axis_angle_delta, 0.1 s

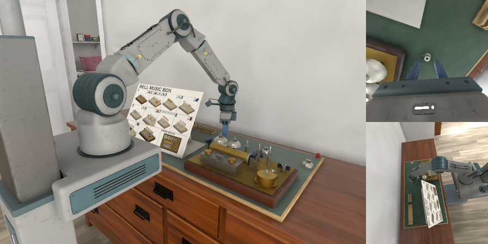R 626 -85 70, 1 1 -100, 91 41 1, 38. Base. Camera -273 -589 462, 72 62 -31, 65 -76 0

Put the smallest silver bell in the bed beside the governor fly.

position: 0.0 0.1 -0.7; rotation: 0.23 -0.97 0.10 0.2
base: 0.0 0.0 0.0
